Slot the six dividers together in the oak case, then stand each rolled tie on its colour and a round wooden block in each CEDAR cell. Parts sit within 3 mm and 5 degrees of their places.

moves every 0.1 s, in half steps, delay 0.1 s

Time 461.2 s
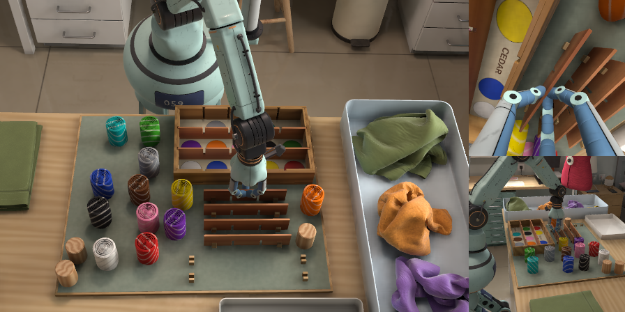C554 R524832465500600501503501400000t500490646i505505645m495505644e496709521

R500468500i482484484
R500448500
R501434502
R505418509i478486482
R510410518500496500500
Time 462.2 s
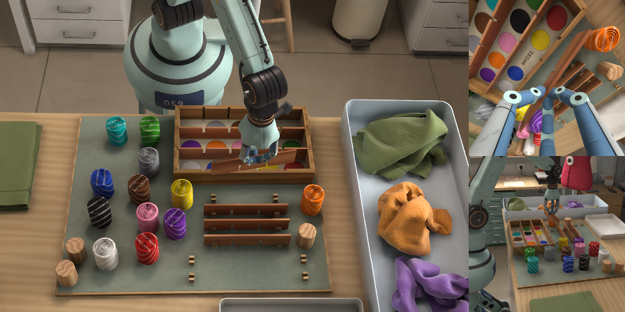C554 R529803473499600501529501404000t500490646i505505645m495505644e491697538

R522482537502462499500
R523488539502462499500
R523492539503462501500
R524496536504462501500
R525498538504464499500
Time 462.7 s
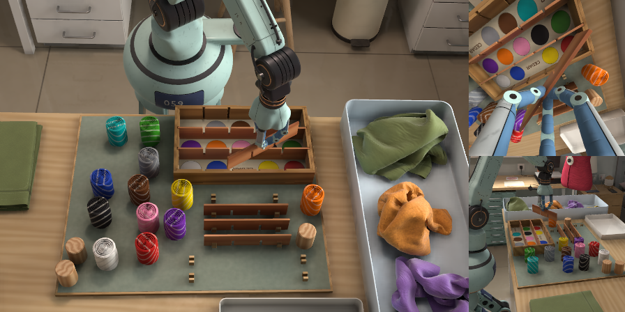C554 R534800482498600502559503419000t500490646i505505645m495505644e490695543

R523500539502464499500
R525502538502462499500
R525504538504462499500
R524506536504462499500
R522508537502462499500
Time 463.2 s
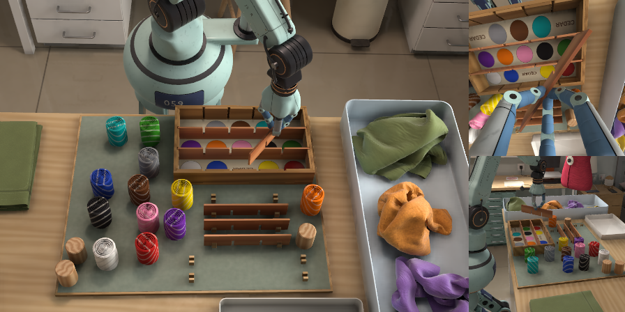C554 R541801494498600504585504448000t500490646i505505645m495505644e491694546

R522512537502462499500
R522518535502464499500
R521524533504464499500
R517528528504462499500
R516532524503462497500
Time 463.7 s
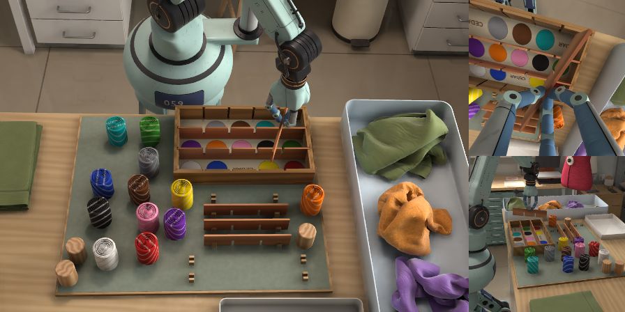C554 R547805502497600505597504478000t500490646i505505645m495505644e493694547

R512540519501466497500
R508544512502470499500
R504534505502480499500
R501522502
R500510500
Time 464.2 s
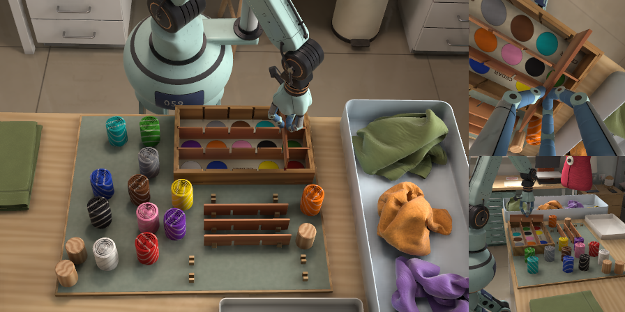C554 R549815506497600506600503504000t500490646i505505645m495505644e498696544

R500504500
hold
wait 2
R499502503498498501500
R496504506
hold
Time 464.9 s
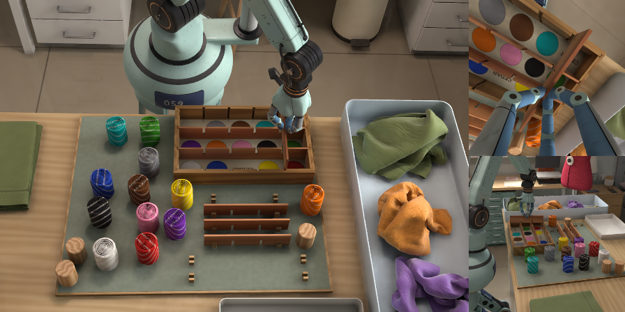C554 R549816506497600505600503504000t500490646i505505645m495505644e499696544

R498504501
R500506500
R500508500
R501510496
R500510494
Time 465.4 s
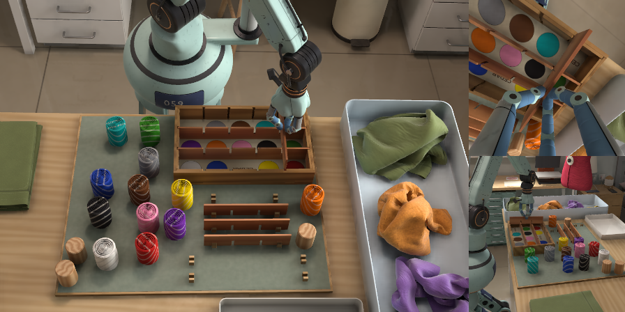C554 R548818507496600505600503504000t500490646i505505645m495505644e499697543

R500506500494500502500
R501504504490500501500
R501504504491500499500
R499504503
hold
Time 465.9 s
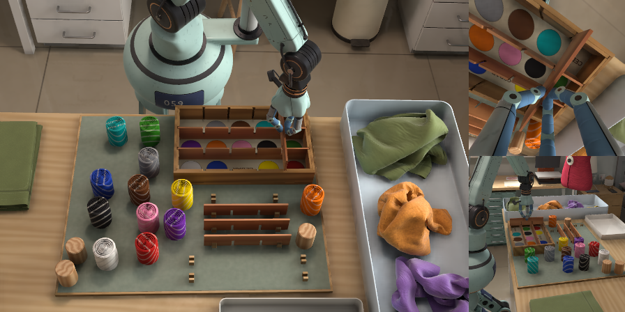C554 R548819507496600500600504504000t500490646i505505645m495505644e499696544

hold
hold
R500508500
R500514500
R500520500
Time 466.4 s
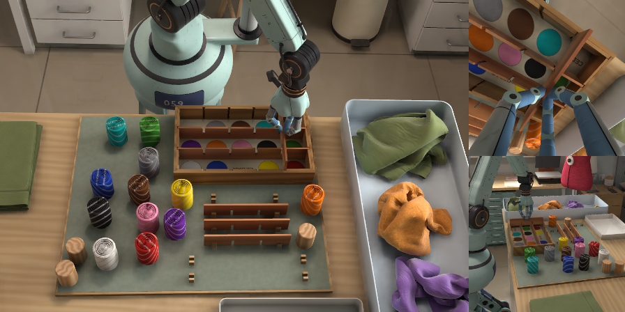C554 R548821507497600500600503504000t500490646i505505645m495505644e500697543

R500522500
R500520500
R500518500
R500520500
R500524500
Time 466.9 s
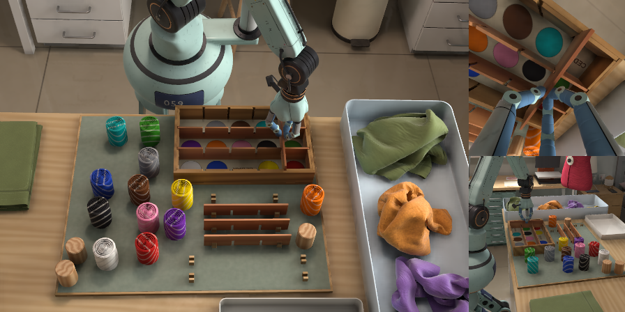C554 R548825507497600500600503504000t500490646i505505645m495505644e502699541

R500524500
R500522500
R500518500
R500514500
R500512500
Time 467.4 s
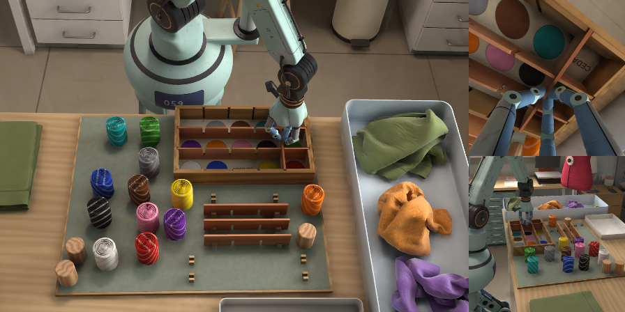C554 R548830507496600500600504504000t500490646i505505645m495505644e505701539

R500512500t500516491i484489488m516489488
R500506500t500506498i494496497m506496497
R500500500t500499500i501500500m499500500
R500500500t500497500i503501500m497501500
Rt500495500i504502500m496502500
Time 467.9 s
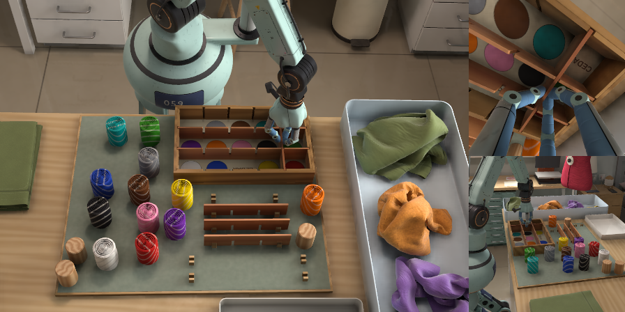C554 R548830507496600500600504504003t500489647i506506645m494506645e505700539

Rt500495499i506502500m495502500
Rt500496500i507502501m494502501
R500496500
R500482500
R500464500i504501501m498500501
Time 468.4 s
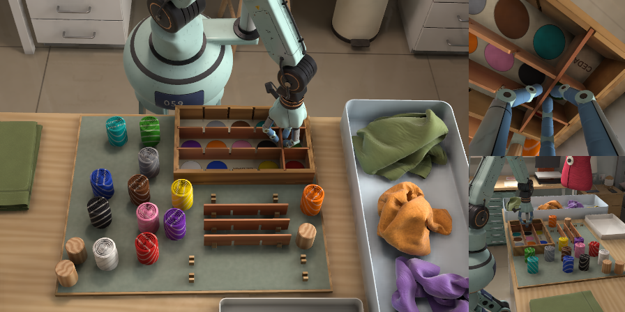C554 R548830507496600500600504504016t500483646i513508646m487509646e504700540

R499442498500506500500i501500501
R499428496500514500500t500497500i503501501m496501501
R494430489500524500500
R489438480500532500500i502501500
R486448471500536500500
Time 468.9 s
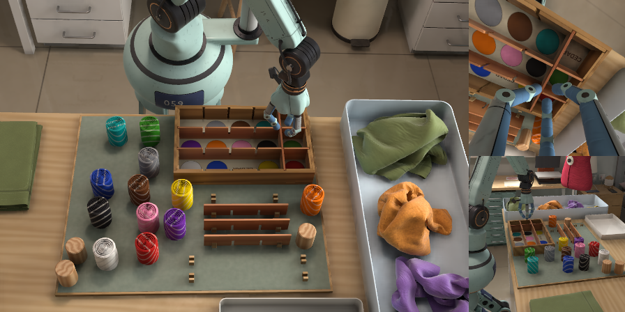C554 R547813505497600500600503491023t500480647i516510647m483509647e495694546

R484456463500536500500
R480466456500536500500
R478474452500536500500
R477480449498538501500
R474486445498538501500
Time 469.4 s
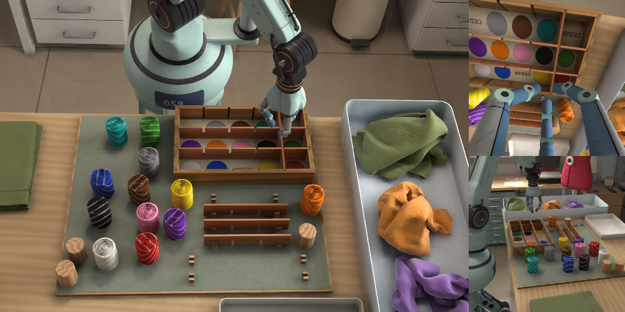C554 R542803494497600501590503457024t500480647i517510647m483510647e492694546

R474492445500536500500
R474496445500536500500
R474500445498536501500
R474500445498536501500
R474502445497536499500
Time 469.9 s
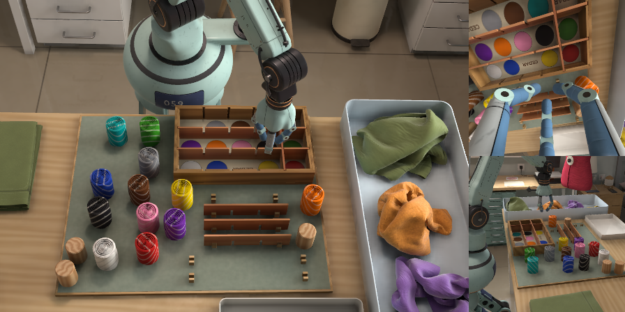C554 R535802479497600501570503429024t500480647i517510647m483510647e492697539

R474506445497536499500
R475512447498536501500
R477516447500536500500
R478524450499536498500
R478530452497536499500
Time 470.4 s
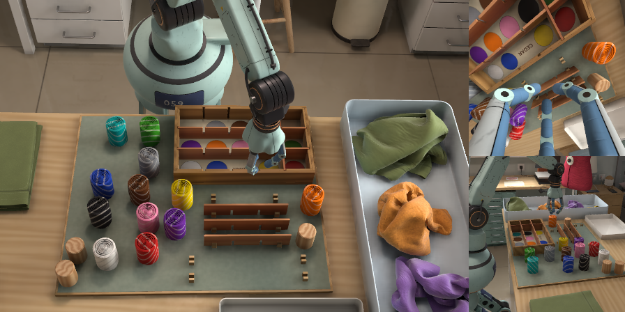C554 R529805464499600502542502409024t500480647i517510647m483510647e493702530

R480538458498538501500
R485546467498536501500
R488556476497534499500
R493558483497530499500
R495548491499518498500
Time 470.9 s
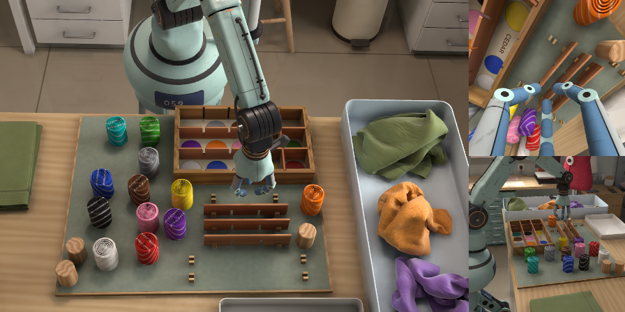C554 R524817455499600501509501400024t500480647i517510647m483510647e494709521

R499532496500506500500
R500516500
hold
hold
hold
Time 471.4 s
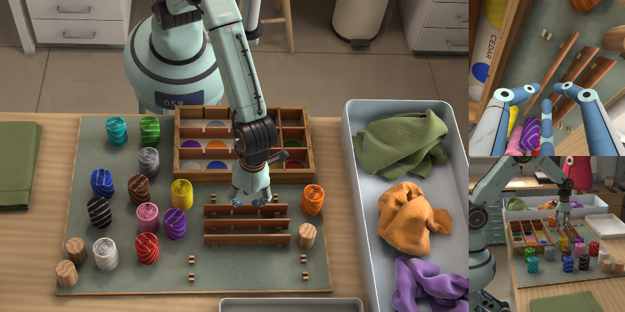C554 R524823454499600501504501400024t500480647i517510647m483510647e495710519

R500500500
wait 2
R500512500499502498500
R500524500
R500532500
R500532500t500501500i499499500m502499500
R500528500t500504499i495497498m506497498
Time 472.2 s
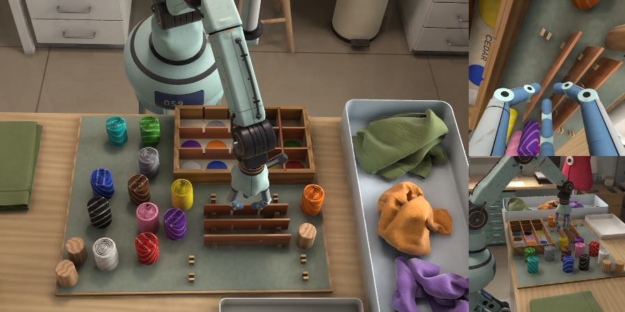C554 R524829454500600501503501400024t500480647i517510647m483510647e496713517

R500520500t500505500i496498500m505498500
R500512500i496498500m505498500
R500506500t500504501i497498501m503498501
Rt500504500i496498500m504497500
Rt500505500i496498500m505497500
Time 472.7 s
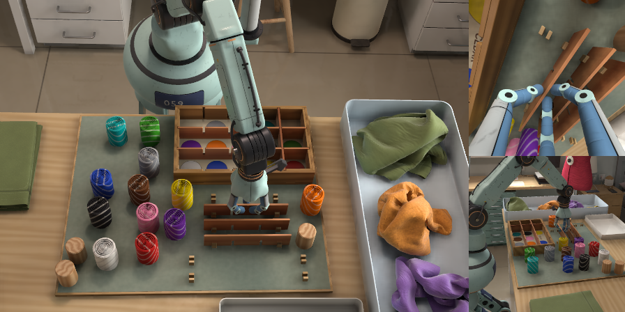C554 R524832454500600501503501400012t500486647i512507647m488507647e496714515

Rt500505500i496497500m505497500
Rt500500499i496497500m501499500
Rt500502499i499499499m502498499
Rt500510494i489493493m512492492
Rt500519490i482489486m521487485
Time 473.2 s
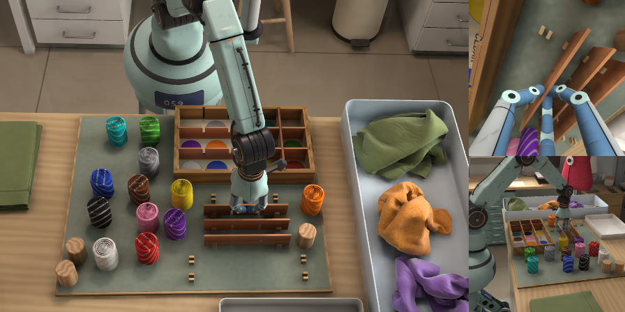C554 R524832454500600501503501400006t500487647i508505647m492506647e496714515

Rt500523486i477485481m525484479
Ri479486483m522485482
Ri478486482
R500498500m521485482
R500486500
R500470500t500521488m523485481
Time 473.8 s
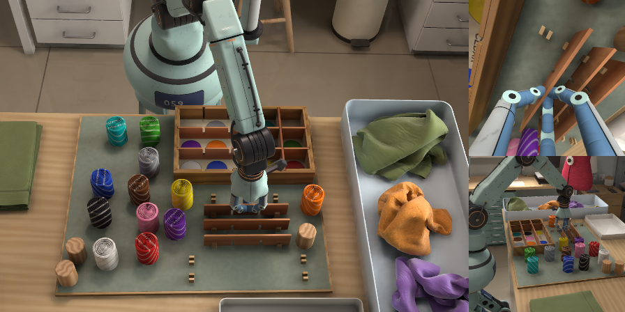C554 R524832454500600501503501400000t500489646i506505645m495504645e496714516

R501452502
R501438504
R502426514500496500500
R502422527500492500500
R505438534501480502500
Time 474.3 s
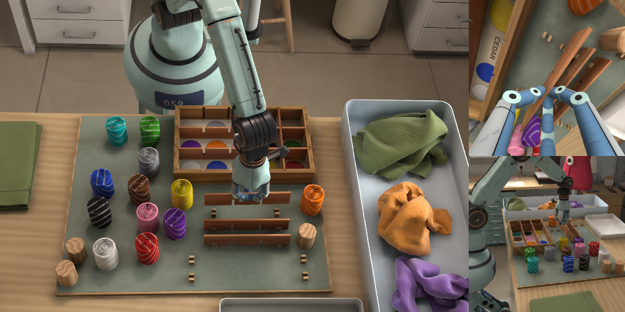C554 R524816456500600500505500400000t500490646i506505645m495505645e493705525

R505458534503468501500
R507472534503464501500
R506478538503462501500
R505482541503462501500
R505486542502464499500
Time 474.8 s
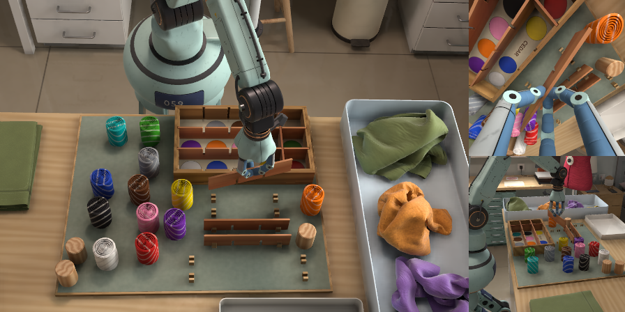C554 R526807465499600501532501405000t500490646i506505645m495505645e492700532

R508490544502464499500
R508494544503462501500
R508496544503462501500
R505498542502464499500
R506498544502464499500
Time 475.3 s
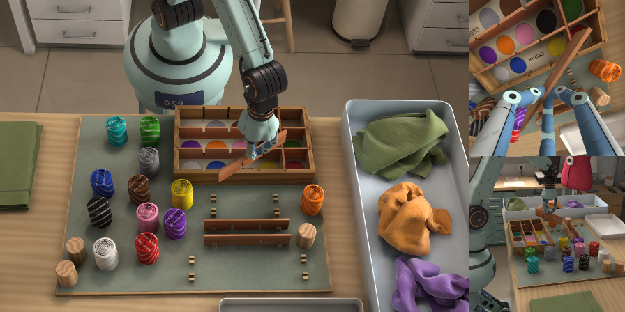C554 R527804478499600502565503424000t500490646i506505645m495505645e489695541

R506498546503462501500
R508502544504462501500
R508502544504464499500
R506504544502464499500
R506506544502462499500
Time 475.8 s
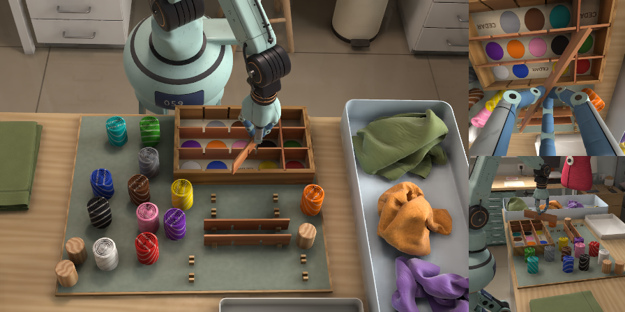C554 R529804490498600504587504452000t500490646i506505645m495505645e487693547

R507510542504462499500
R507514542504464499500
R507518540502464499500
R506524538502464499500
R503532530502466499500
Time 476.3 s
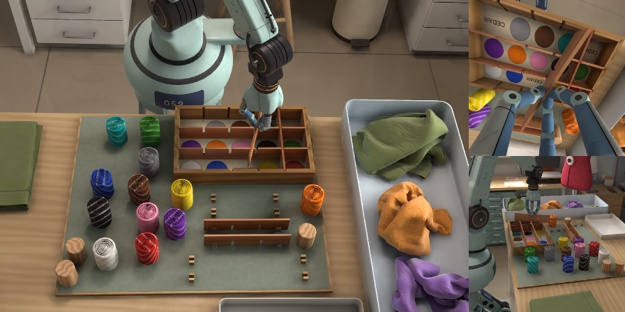C554 R531808502497600505599504485000t500490646i506505645m495505645e487691550

R503538522502470499500
R502532512502480499500
R501522504
hold
hold
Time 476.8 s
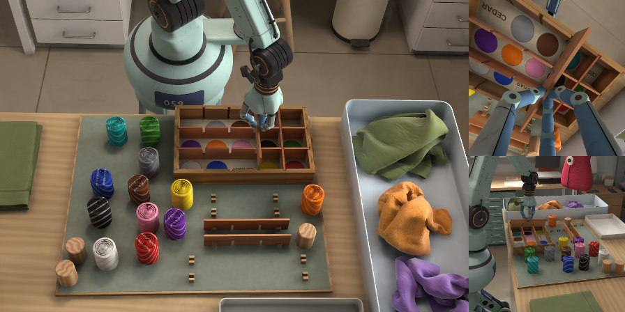C554 R531816506496600506600503504000t500490646i506505645m495505645e489693548

R500500500500500500500
hold
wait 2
R500504500500502500500
R498508501499502498500
R497510499499502498500
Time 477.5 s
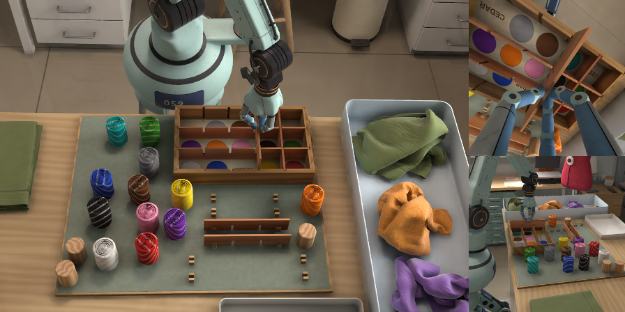C554 R531817506497600505600503503000t500490646i506505645m495505645e490693548

R499510498
R501510497
R501508496498500501500
R499506498494500500500
R499506504489500499500
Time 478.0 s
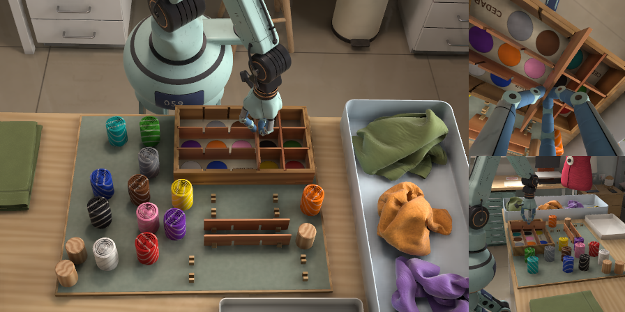C554 R531819505497600503600503502000t500490646i506505645m496505645e490693547

R499504504
R499502503
hold
R501502502
hold
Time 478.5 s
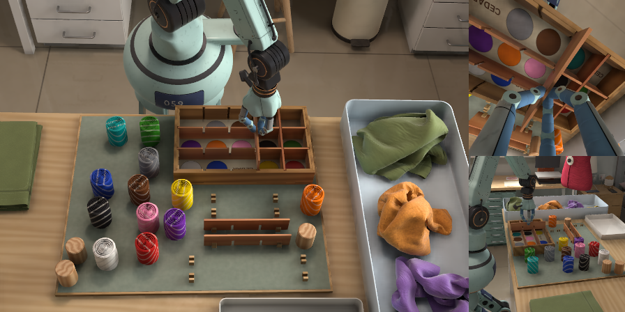C554 R531820506498600500600502502000t500490646i506505645m496505645e490693548

R500502500
hold
hold
R500508500
R500514500
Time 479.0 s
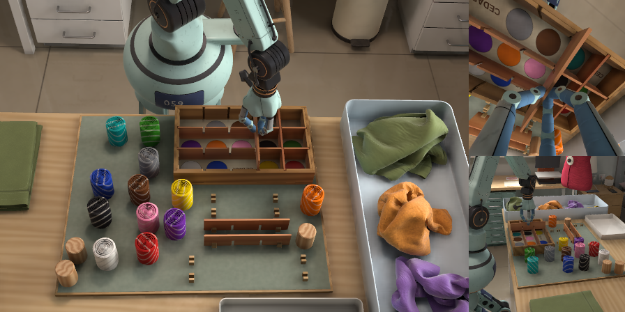C554 R531820506498600500600502502000t500490646i506505645m496505645e490693547

R500520500
R500522500
R500522500
R500518500
R500520500
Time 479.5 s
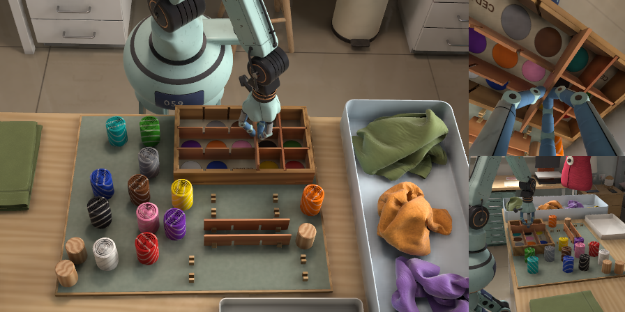C554 R531825506498600500600502502000t500490646i506505645m496505645e492694545

R500522500
R500520500
R500518500
R500516500
R500514500
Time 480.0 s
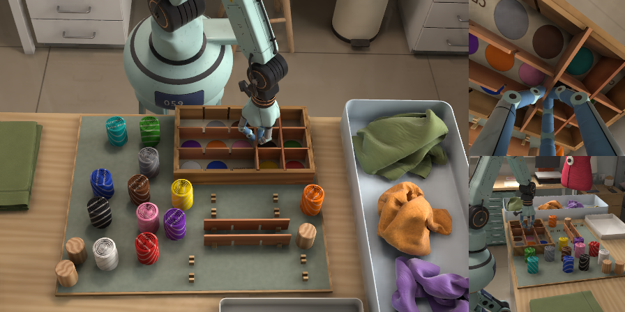C554 R531830506498600500600502502000t500490646i506505645m496505645e495697541

R500512500
R500512500t500516491i483489487m517488486
R500506500t500505497i494496496m506496496
R500500500t500499500i501501500m499501500
R500500500t500497500i503502500m497502500
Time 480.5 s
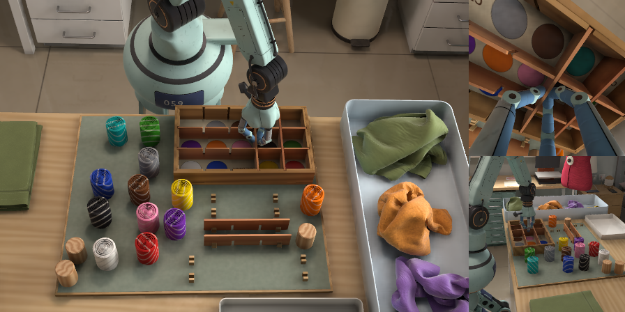C554 R531831506498600500600502502003t500488646i507505645m495505646e496697541

Rt500495500i504502500m496502500
Rt500494500i505502501m493502501
Ri505502501m493502501
R500496500t500499500i504501501
R500482500i505501501m496501500
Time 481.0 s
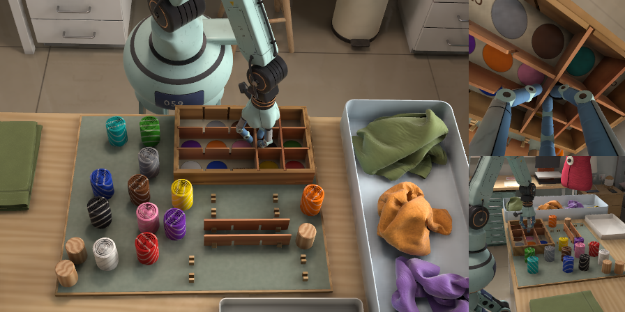C554 R531831506498600500600502502014t500482647i511508645m489508646e496697541

R500464500i504501501
R499442498500506500500i502501501
R499426496500512500500t500497500i503502500m497501500
R498426486500522500500
R497436478500532500500i502501500
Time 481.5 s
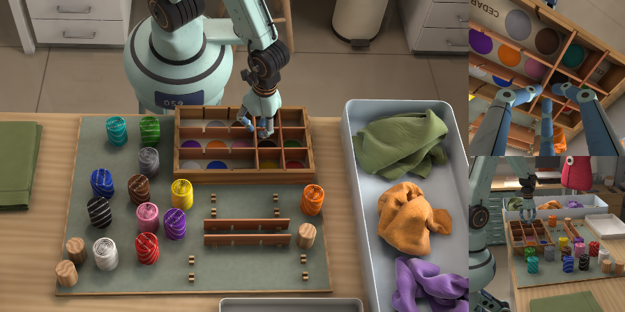C554 R531815505498600500600502493022t500481646i516510646m484509646e488692550

R497446463500536500500
R496454455500536500500
R494466447500536500500
R494474441498536501500
R493482439498536501500
